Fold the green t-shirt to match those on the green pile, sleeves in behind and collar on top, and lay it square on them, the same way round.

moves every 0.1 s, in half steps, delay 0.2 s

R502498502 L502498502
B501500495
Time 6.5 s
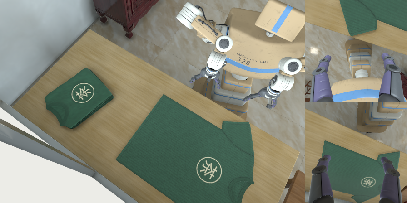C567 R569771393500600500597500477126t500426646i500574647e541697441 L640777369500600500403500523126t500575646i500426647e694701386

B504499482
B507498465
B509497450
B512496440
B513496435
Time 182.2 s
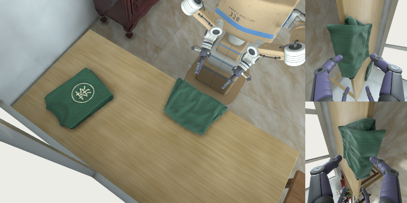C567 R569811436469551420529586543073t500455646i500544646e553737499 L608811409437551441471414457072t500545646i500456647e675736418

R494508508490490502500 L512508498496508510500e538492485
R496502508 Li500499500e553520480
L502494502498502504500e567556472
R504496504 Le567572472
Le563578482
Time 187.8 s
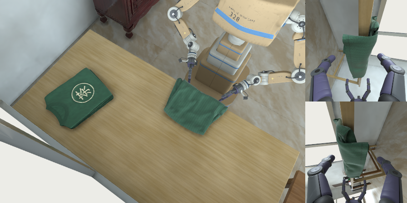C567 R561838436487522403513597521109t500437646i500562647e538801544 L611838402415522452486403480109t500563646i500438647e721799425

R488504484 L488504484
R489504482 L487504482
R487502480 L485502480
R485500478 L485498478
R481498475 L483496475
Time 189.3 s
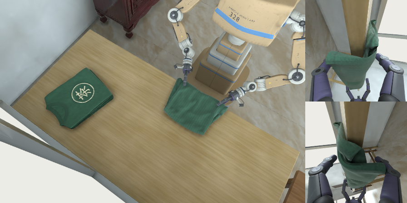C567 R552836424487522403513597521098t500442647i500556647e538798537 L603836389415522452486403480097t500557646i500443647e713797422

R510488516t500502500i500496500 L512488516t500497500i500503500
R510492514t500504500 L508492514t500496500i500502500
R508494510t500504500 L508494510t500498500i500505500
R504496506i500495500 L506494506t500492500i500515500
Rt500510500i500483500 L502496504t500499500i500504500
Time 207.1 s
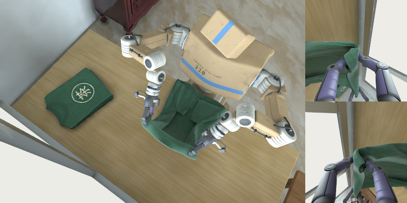C567 R493764335482564425538574555000t500490644i500507644e473732425 L543764300437564457462426445001t500510644i500492644e634734316

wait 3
R500504500 L500504500
R496512496e498504502 L498512496e502502498
R492520492e498500504 L494520490e502498500
R490526490e498500504 L492526488e502498500
R486534486502500500500e496508502 L490534484500500498500e500508498
R484540484e496518496 L489540482502500498500e496520496
R485546480502500498500 L487548480
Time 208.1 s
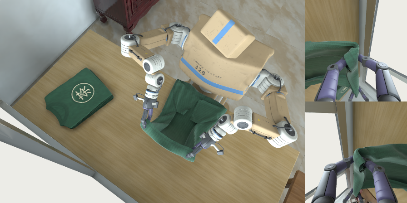C567 R491769333482565426537574555000t500490644i500507644e472732426 L542769298437564457462426445001t500510644i500492644e635733315

R483548479 L487548478500498500500
R483548479 L487548478500498498500
R483548479500502500500 L487548478
R483548479 L489548478
R485550480502500500500 L489548478500500500500
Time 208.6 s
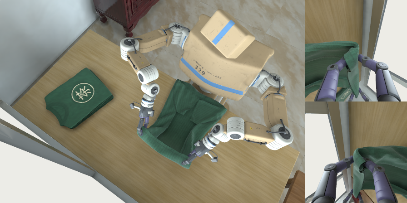C567 R486782327483566427538573557000t500490644i500507644e471739424 L538782292439566457461427443001t500510644i500492644e633740314

R485550480 L487550478502498498500
R485548480500502500500 L487548478
R483548479500502500500 L485548478
R483548479502502500500 L487548476498498500500
R483548479 L487548476498498498500
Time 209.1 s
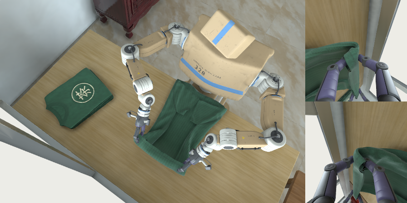C567 R481796321482567428539572558000t500490644i500507644e472747421 L534796285440568457461429442001t500510644i500492644e630748314

R485546480500502502500 L487546478
R483550481502502502500 L489548478500498498500
R485548482 L489548480
R484548484500502500500 L491550480500498498500
R486546486500502502500 L493546482
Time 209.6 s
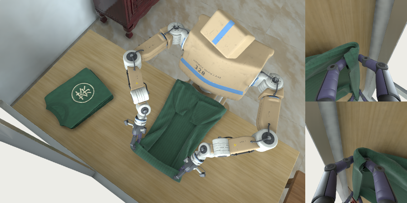C567 R476810315480569430540571558000t500490644i500507644e474755417 L530810278442569456460429442001t500510644i500492644e626756315

R488540490500502502500 L494540486498498500500
R494534492500502502500 L496532492498498500500
R496522496 L498522494
R496514500 L500516496
R498506500
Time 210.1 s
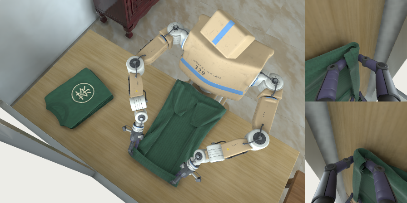C567 R472822311479569431540571559000t500490644i500507644e478762413 L527822273443569455460429441001t500510644i500492644e621762317

hold
hold
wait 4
R500496502 L502496500
hold
hold
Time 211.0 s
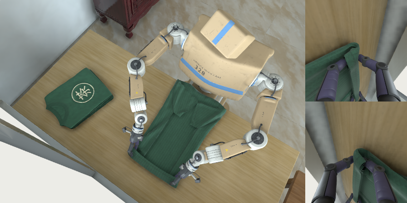C567 R472825310479569431540571558000t500490644i500507644e479763413 L527825272443569455460429442001t500510644i500492644e620764317

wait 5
R500500502 L502500502
R500504502 L502504502
R502508504 L502506502
R502508504 L502508502
R500506504 L502508502
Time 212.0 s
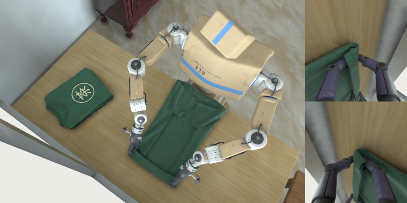C567 R472825310479569431540571558000t500490644i500507644e479763413 L527825272443569455460429442001t500510644i500492644e620764317

R502506504 L502506504
L504502506
R504502508 L506502508
R508502512 L508502510
R510502514 L510502514
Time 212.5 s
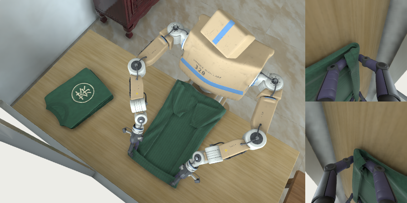C567 R472827310478569431540571558000t500490644i500507644e479765413 L527827272443569455460429442001t500510644i500493644e620765318

R512500516 L512502516500500498500
R511500518 L514502516
R511502518 L514500516
R512502516 L513502518
R511500518 L511502518
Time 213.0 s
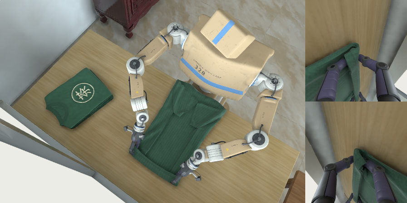C567 R474827313478569431540571558000t500490644i500507644e477765415 L529827275444569455460429442001t500510644i500493644e622765317

R511502518 L512502516
R512502516 L512502516
R512502516 L514502516
R511502518502500500500 L514502516
R512502516 L512502516
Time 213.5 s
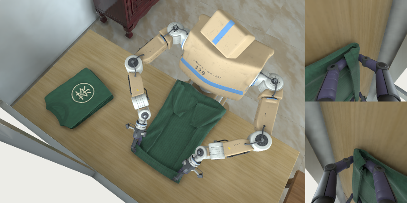C567 R476827316478569431540571558000t500490644i500507644e475765417 L531827279444569455460429442001t500510644i500493644e626765316

R510500512 L510502514
R506502510
R504502508 L506502506
hold
hold
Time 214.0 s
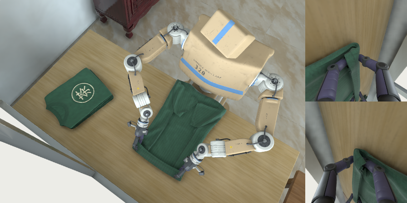C567 R478827319478569431540571558000t500490644i500507644e474765419 L533827282444569455460429442001t500510644i500493644e628766315

hold
R502496502t500518491i500474484 L502496502t500482491i500526484
R500490500t500508496i500488493 L500490500t500492496i500512493
R500486500t500496501i500505501 L500486498t500504501i500496501
R500482498t500491502i500511502 L500482498t500509502i500488502
R500482498t500488502i500515502 L500482498t500512502i500485502
